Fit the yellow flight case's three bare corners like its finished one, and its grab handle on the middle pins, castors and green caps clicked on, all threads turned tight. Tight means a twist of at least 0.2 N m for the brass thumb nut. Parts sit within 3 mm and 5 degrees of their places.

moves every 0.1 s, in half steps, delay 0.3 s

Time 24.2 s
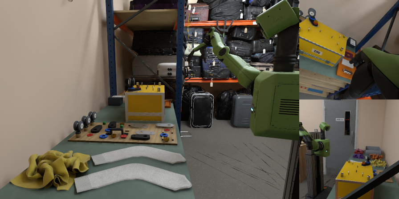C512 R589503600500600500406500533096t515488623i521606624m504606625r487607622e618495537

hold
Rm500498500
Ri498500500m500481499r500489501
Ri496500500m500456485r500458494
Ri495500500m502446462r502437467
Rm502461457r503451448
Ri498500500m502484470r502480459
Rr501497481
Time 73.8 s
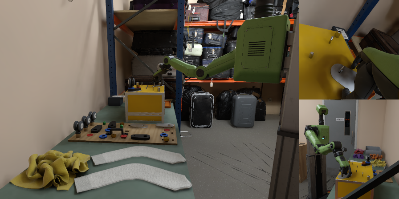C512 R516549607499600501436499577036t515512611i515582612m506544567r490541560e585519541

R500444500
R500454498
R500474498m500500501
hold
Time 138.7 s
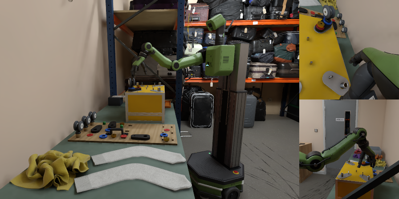C512 R482527610508598517423517439096t515488623i524606624m506607625r490540566e551512646

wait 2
B500500502
B500500508
B500500517
B500500527
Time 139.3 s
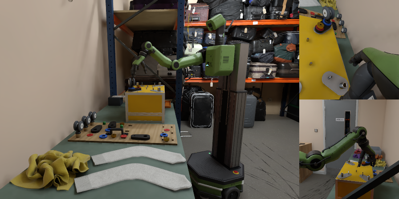C512 R482526610508598517423517439096t515488623i524606624m506607625r490540566e551511646

R501500496 B500500535
B500500542
B500500549
B500500556
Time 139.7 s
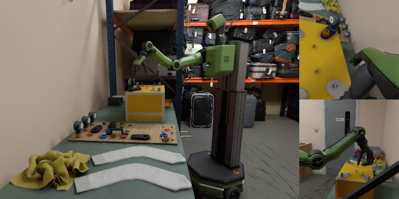C512 R484526600507598517426517434096t515488623i524606624m506607625r490540566e551511641

R500500498 B500500562
B500500567
B500500572
B500500576
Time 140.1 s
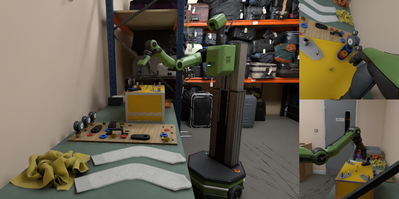C512 R496526569504598518440517422096t515488623i524606624m506607625r490540566e555510621

R502498498 B500500579
B500500581
B500500582
B500500582
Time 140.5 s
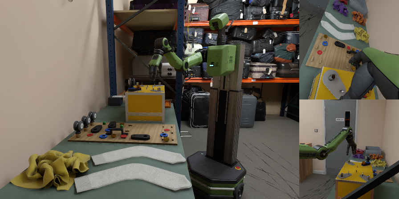C512 R514526539501598519456517412096t515488623i524606624m506607625r490540566e561510604

B500500581
B500500580
B500500577
B500500574
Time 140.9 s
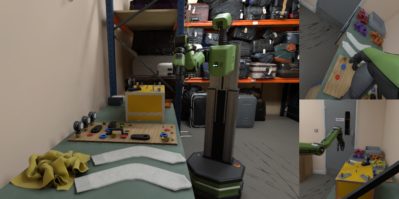C512 R546526507496598518479517404096t515488623i524606624m506607625r490540566e574510582

B500500569
R500500502 B500500565
B500500560
B500500553
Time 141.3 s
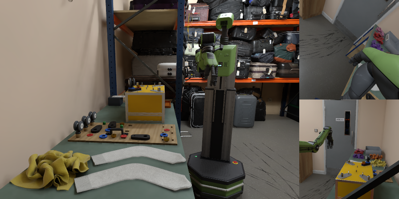C512 R581526486492598517502517401096t515488623i524606624m506607625r490540566e592510565

B500500545
R498500502 B500500537
B500500529
B500500521
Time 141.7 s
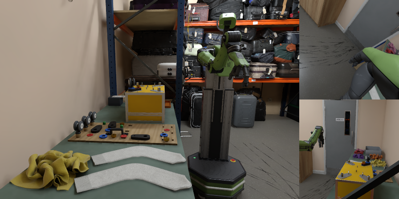C512 R613526475489598515521517404096t515488623i524606624m506607625r490540566e611510553

B500500513
R498500502 B501500505
B507500501
B519500499
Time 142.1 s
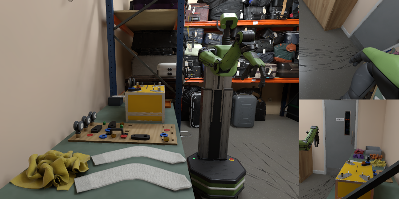C512 R624526473488598514527517405096t515488623i524606624m506607625r490540566e617510551

B532500499
B542500499
B551500500
B558500500
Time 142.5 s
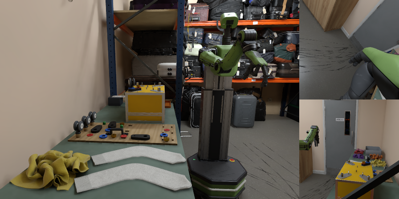C512 R624526466488598514527516405096t515488623i524606624m506607625r490540566e617511543

B562500500
B564500500
B563500500
B559500500
